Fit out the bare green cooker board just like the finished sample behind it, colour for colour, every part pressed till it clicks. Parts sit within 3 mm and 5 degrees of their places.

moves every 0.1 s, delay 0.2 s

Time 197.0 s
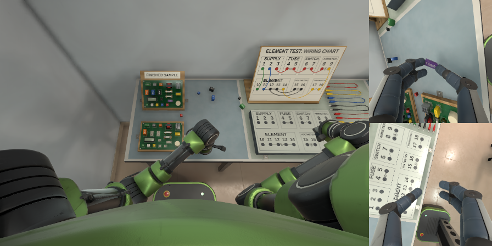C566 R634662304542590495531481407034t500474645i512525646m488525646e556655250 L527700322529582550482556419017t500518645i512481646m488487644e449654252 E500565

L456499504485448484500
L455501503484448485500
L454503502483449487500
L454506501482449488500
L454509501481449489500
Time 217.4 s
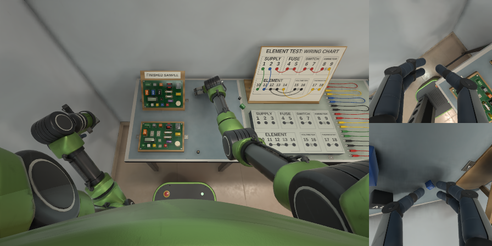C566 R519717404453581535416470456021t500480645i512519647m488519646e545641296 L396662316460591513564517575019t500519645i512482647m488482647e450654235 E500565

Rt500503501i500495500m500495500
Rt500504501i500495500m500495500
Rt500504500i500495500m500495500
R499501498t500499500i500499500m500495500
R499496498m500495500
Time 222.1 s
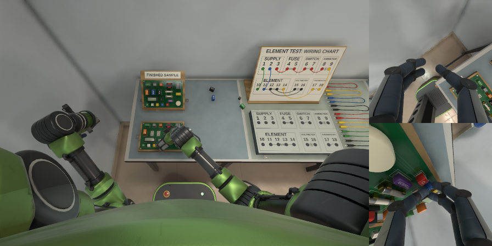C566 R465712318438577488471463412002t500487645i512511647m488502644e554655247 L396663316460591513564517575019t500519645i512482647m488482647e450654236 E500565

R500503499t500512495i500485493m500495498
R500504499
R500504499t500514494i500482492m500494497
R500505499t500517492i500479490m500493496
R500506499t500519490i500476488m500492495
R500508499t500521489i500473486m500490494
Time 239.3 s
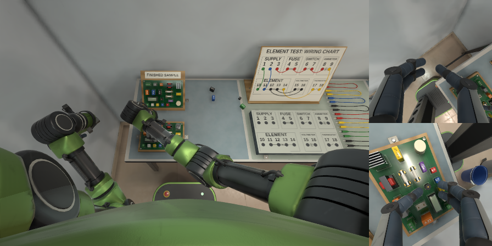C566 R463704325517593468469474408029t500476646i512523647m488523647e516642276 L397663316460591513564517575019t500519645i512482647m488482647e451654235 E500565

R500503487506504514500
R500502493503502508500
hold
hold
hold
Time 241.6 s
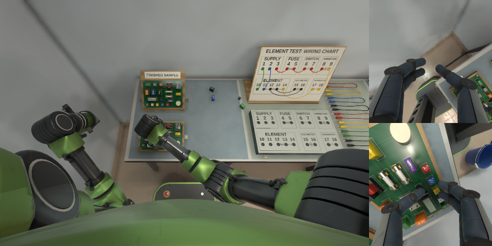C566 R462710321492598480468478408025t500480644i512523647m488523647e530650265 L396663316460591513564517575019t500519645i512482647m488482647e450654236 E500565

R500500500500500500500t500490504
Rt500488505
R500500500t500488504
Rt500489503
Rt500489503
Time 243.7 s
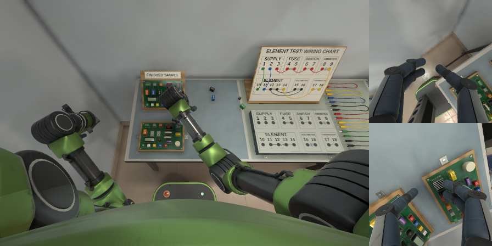C566 R494699353504599487463489408050t500466646i512533647m488533647e535649273 L397662316460591513564517575019t500519645i512482647m488482647e450654235 E500565

R551509548504499494500
R551510547503499494500
R551512547503498494500
R549513546503498494500
R543515539503497495500
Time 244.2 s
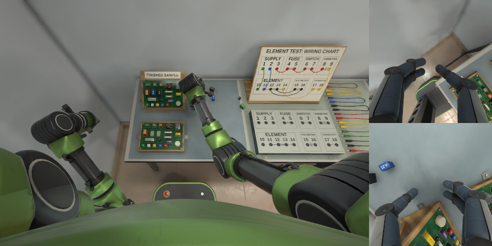C566 R517703376512599491462497408050t500466646i512533647m488533647e537646285 L397662316460591513564517575019t500519645i512482647m488482647e450654235 E500565

R535514531503497496500
R524511521
R515507513501498498500
R507504506
hold
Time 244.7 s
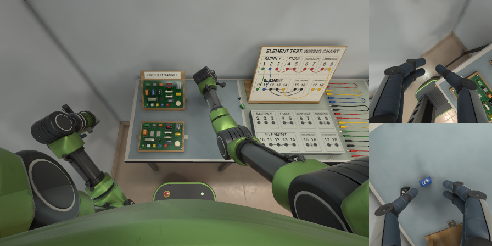C566 R536709393520598495465502406050t500466646i512533647m488533647e540639297 L396662315460591513564517575019t500519645i512482647m488482647e450654235 E500565

R501500500501500500500
R500499499
hold
hold
hold
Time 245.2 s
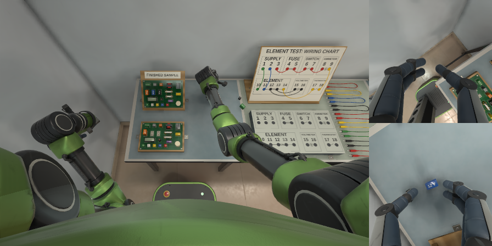C566 R537710395521598495466503406050t500466646i512533647m488533647e540638299 L397662315460591513564517575019t500519645i512482647m488482647e450654235 E500565

R501506498t500505500i500494500m500495500
R501512497501500500500t500512500i500487500m500488500
R501516497t500512500m500488500
R501515498t500513500i500487500m500488500
R501509499t500503499i500497499m500498499
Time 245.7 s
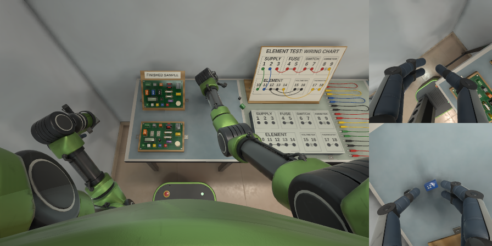C566 R538713394521598496466503406036t500473646i512526647m488526647e540639298 L397662315460591513564517575019t500519645i512482647m488482647e450654235 E500565

R501504499t500509497i500492498m500493498
Rt500514494i500487495m500489496
Rt500519492i500484494m500486495
Rt500516493i500484494
Rt500515494i500481493m500494498
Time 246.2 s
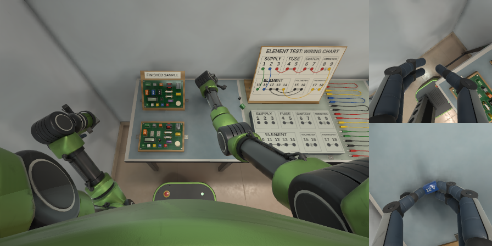C566 R538716394521598496466504406018t500482644i512520647m488513644e540638299 L397662315460591513564517575019t500519645i512482647m488482647e450654235 E500565

Rt500513496m500498500
R500499499i500479493
R500494499
R499486498500501501500
R494475496503508505500t500513495i500477492m500499500
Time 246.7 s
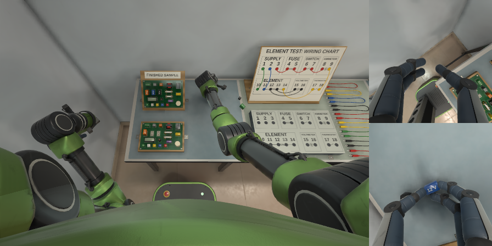C566 R538716394521598496466503406012t500484644i512522647m488506642e540638299 L397662315460591513564517575019t500519645i512482647m488482647e450654235 E500565

R487468493505518510500
R477467487508530517500
R468470482509540522500
R461476477508546526500
R457481474506549527500
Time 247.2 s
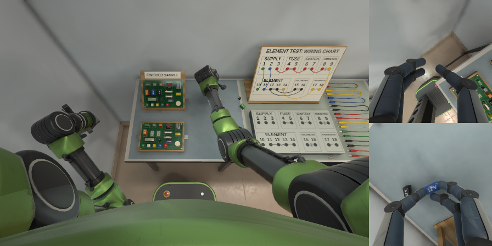C566 R531705391505600500443503418012t500485644i512522647m488505642e541641294 L396662315460591513564517575019t500519645i512482647m488482647e450654235 E500565

R455486471503550528500
R453489469501551527500
R452493466497551527500
R450496463494551526500
R449499461491551525500
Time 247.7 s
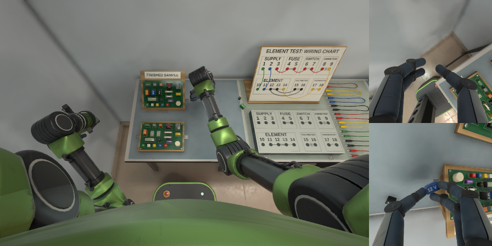C566 R511697379470593519406473480012t500485644i512522647m488505642e540646285 L397662315460591513564517575019t500519645i512482647m488482647e450654235 E500565

R448501460488551524500
R448504458484550521500
R447505457481549519500
R447507456477548515500
R447508455473547512500
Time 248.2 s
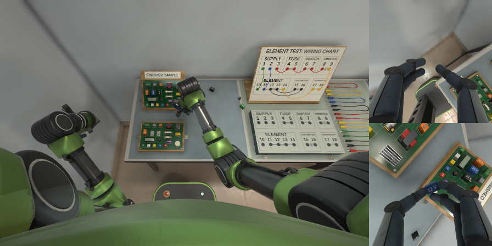C566 R487697362459584535437446556012t500485644i512522647m488505642e539649276 L397662316460591513564517575019t500519645i512482647m488482647e450654235 E500565

R447510455469546508500
R449513455467544504500
R455516461469539500500t500512496i500476491m500499500
R462517469473532498500
R473515479481523498500
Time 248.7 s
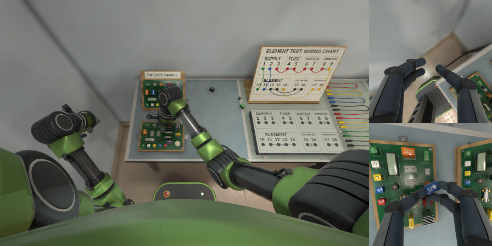C566 R464702342471593523502476597012t500485644i512522647m488505642e533648276 L397663316460591513564517575019t500519645i512482647m488482647e450654235 E500565

R483512487488515498500
R492507493494508499500
R497503497
R500500499499501501500
hold
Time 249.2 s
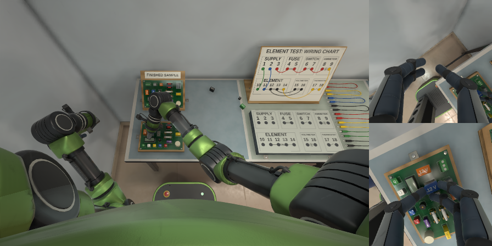C566 R455708334480598508530498596012t500484644i512521647m488504642e526645280 L397663316460591513564517575019t500519645i512482647m488482647e450654235 E500565

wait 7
R501500499
hold
hold
hold
R501500498500501501500
R500502496501502502500
R500503496
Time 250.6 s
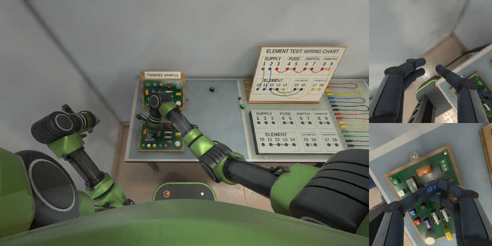C566 R455708334479598507530499595012t500484644i512521647m488504642e526645280 L397663316460591513564517575019t500519645i512482647m488482647e450654235 E500565

R500503498501502501500
R501503499
R501504499
R501504499
hold
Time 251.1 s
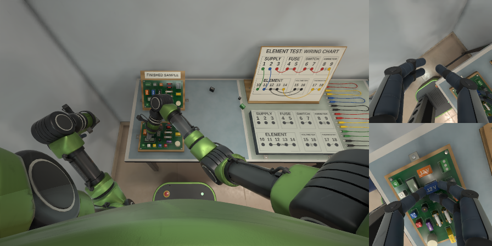C566 R454710333478597509532499595012t500484644i512521647m488504642e527645279 L397663316460591513564517575019t500519645i512482647m488482647e450654235 E500565

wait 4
Ri500476490
hold
hold
R502503499t500521491i500470486m500494497
R502505499t500524488i500467484m500491495
R501507499t500525488i500466484
R501509499
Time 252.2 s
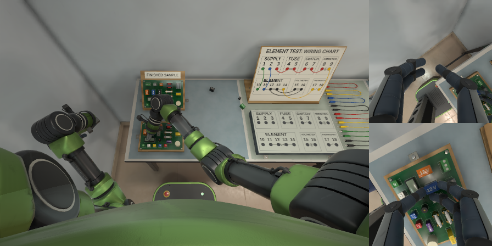C566 R454710333477597509533499595011t500484644i512521647m488503641e527645279 L397663316460591513564517575019t500519645i512482647m488482647e450654236 E500565

R501511499i500465483m500497499
R502512499
R502512499
R502512499t500528484i500470488
R502513499499500499500
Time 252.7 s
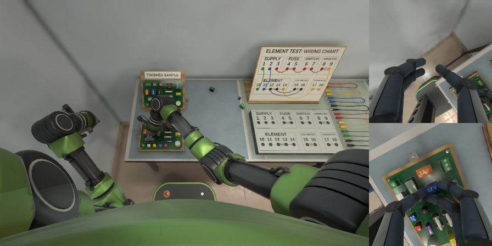C566 R454712334477597509533499595007t500485644i512521647m488497638e527645280 L396663316460591513564517575019t500519645i512482647m488482647e450654236 E500565

hold
hold
Rt500525487
hold
hold
R502505500499500499500t500513495i500483496m500499500
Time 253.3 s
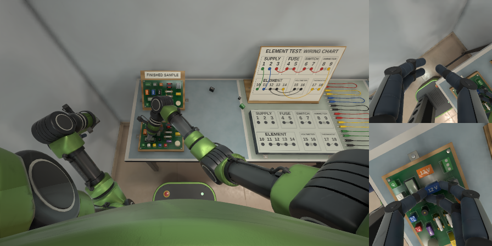C566 R454712334476597509532499595006t500487642i512523647m488497638e527645280 L396662316460591513564517575019t500519645i512482647m488482647e450654236 E500565

R501500499500500500500t500501500i500499500m500499500
R501499499t500499500i500501500m500501500
R501499499t500497500i500502500m500503500
R501498499t500496500i500503500m500505500
R501495499t500490501i500507500m500518504
R501490499t500480502i500511499m500531507
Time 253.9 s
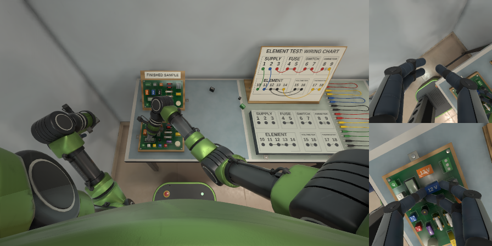C566 R454712333476597509532499595010t500484643i512525647m488498638e528646278 L397662316460591513564517575019t500519645i512482647m488482647e450654235 E500565

R502484500500501500500t500478502i500507499m500528507
R508476505502506499500i500502500m500520505
R517471512503513498500t500496501i500499500
R533472523505525497500t500503501m500505501
R546477532506535496500
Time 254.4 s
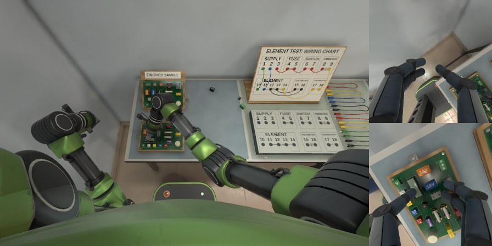C566 R456705334478597511536497593052t500462645i512534647m488529646e529646277 L397662316460591513564517575019t500519645i512482647m488482647e450654235 E500565

R555484539506541497500
R559490543506544498500t500501500
R560495545505544499500
R560498547504543500500
R559501548503541501500
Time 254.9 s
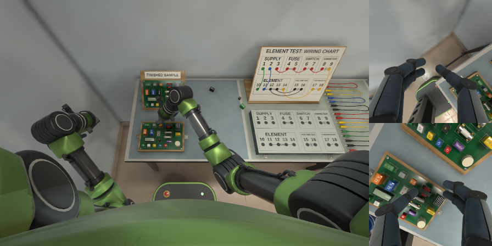C566 R478697351494596528581489558050t500466646i512533647m488532647e538650272 L397662316460591513564517575019t500519645i512482647m488482647e450654235 E500565

R558503549502540502500
R558505550502540503500
R557507552501540505500
R555509553500540506500
R554511555500540507500
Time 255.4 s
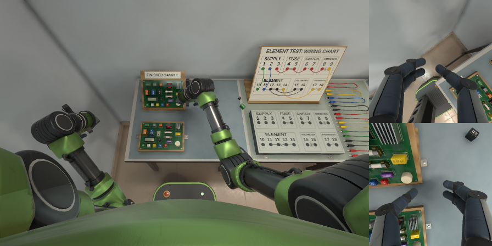C566 R504698374510595528600491496050t500466646i512533647m488532647e543650275 L397662316460591513564517575019t500519645i512482647m488482647e450654235 E500565

R552514555500539507500
R551517554500538507500
R544518547500533506500
R536517538500526504500
R525513526501518503500
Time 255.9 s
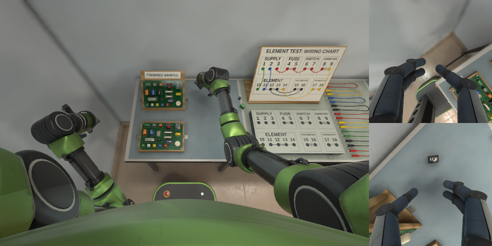C566 R528704399514597519579500439050t500466646i512533647m488532647e546644290 L397662316460591513564517575019t500519645i512482647m488482647e450654235 E500565

R516509517501512502500
R508505508
hold
hold
hold
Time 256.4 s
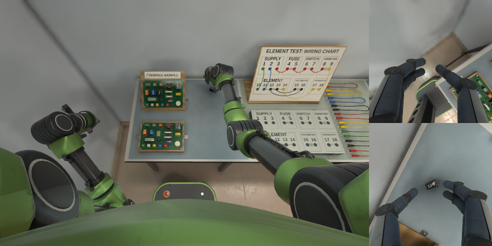C566 R537709409514598515563503422050t500466646i512533647m488532647e548637302 L396662315460591513564517575019t500519645i512482647m488482647e450654235 E500565

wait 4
R500507498t500504500i500496500m500496500
R500515497t500512500i500488500m500488500
R500519497t500512500i500488500m500488500
R500516498t500513500i500488500m500488500
R500510499t500502499i500498499m500498499
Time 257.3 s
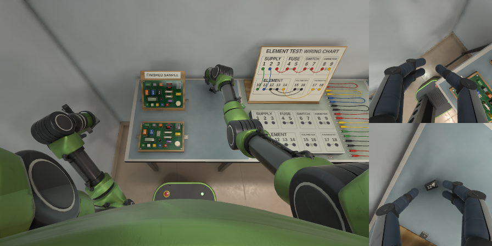C566 R537712409514598516563503423042t500470646i512530647m488529647e548636303 L396662315460591513564517575019t500519645i512482647m488482647e450654235 E500565

Rt500508497i500494498m500494498
Rt500514494i500488496m500489496
Rt500519492i500484495m500485495
Rt500516494
Ri500482494m500494498
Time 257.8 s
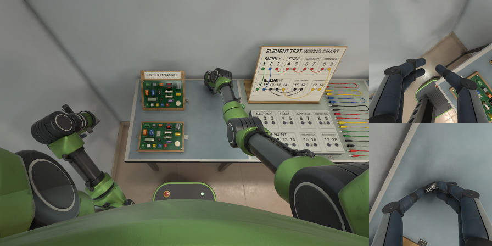C566 R537717408514598516563503423020t500482644i512521646m488516645e548635304 L396662315460591513564517575019t500519645i512482647m488482647e450654235 E500565

Rt500512496i500480493
R501498499
R501493499
R499486498
R492477493500495499500
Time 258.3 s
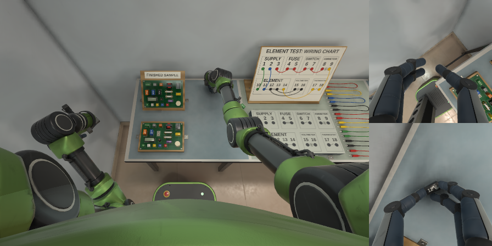C566 R537717408514598516563503423012t500485643i512522647m488505641e548635304 L397662315460591513564517575019t500519645i512482647m488482647e450654235 E500565

R483472485500488498500
R471471473500479497500t500513495i500479492m500499500
R460473463500471496500
R452478455500466496500
R448483452500463496500
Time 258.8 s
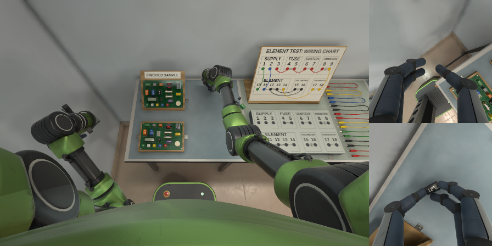C566 R531707404514597518573502432012t500485643i512522647m488505641e547640297 L396662315460591513564518575019t500519645i512482647m488482647e450654235 E500565

R447487450500462497500
R447490450500462497500
R447492449500462498500
R448494448499461498500
R449496447498460498500
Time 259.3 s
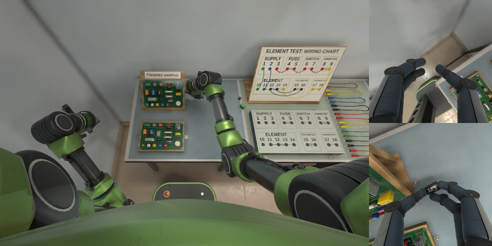C566 R509699383508596525598497481011t500485643i512522647m488504641e544648282 L397662316460591513564517575019t500519645i512482647m488482647e450654235 E500565

R449497447497460499500t500512496i500478492
R449500447496459499500
R450503446496457500500
R451508446495455501500
R454513448495455502500
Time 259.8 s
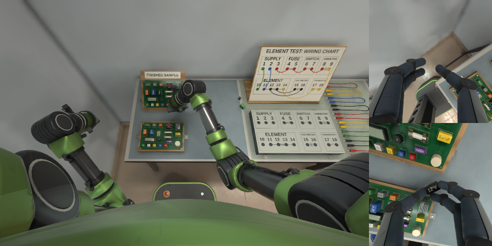C566 R485698359495597524591494542011t500485644i512522647m488504641e540650275 L397662316460591513564517575019t500519645i512482647m488482647e450654235 E500565

R461519456495458502500
R469522466497464502500
R480521478499473501500
R488516487500482501500
R495509493500490501500i500477491
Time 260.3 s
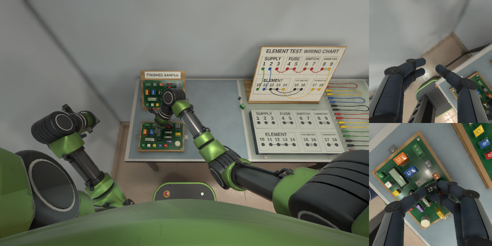C566 R466704337482598511546498589011t500485644i512522647m488504641e534648276 L397663316460591513564517575019t500519645i512482647m488482647e450654235 E500565

hold
hold
hold
hold
hold
hold
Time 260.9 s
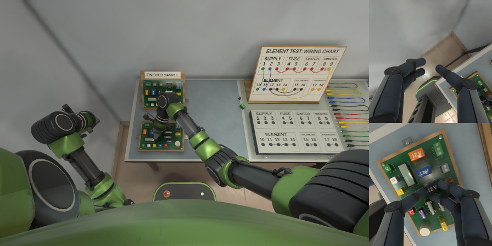C566 R463709334479598508530499595011t500485644i512522647m488504641e531647277 L397663316460591513564517575019t500519645i512482647m488482647e450654235 E500565

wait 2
R501501497501502501500
R501502496503504502500
R502503496
R501502497
R501503499
R501504499500500501500
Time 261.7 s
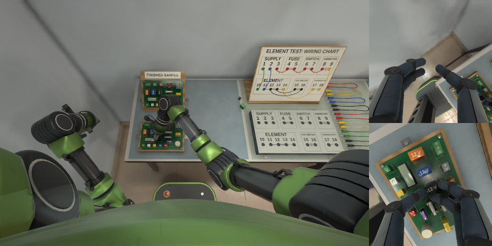C566 R463709333478597511533497594011t500485644i512522647m488504641e533648275 L397663316460591513564517575019t500519645i512482647m488482647e450654235 E500565

R501504499
hold
hold
hold
hold
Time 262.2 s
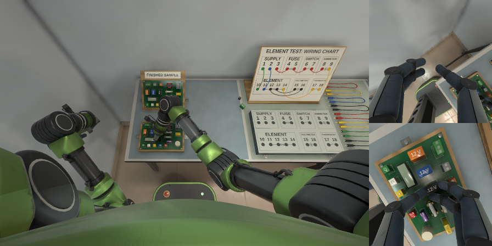C566 R463710333477597511533497594011t500485644i512522647m488504641e533648275 L397663316460591513564517575019t500519645i512482647m488482647e450654236 E500565

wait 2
R501503499t500520491i500470487m500493497
R501505499t500524489i500468485m500491496
R501507499i500467485m500491496
R501508499i500466484
R501510500t500523489
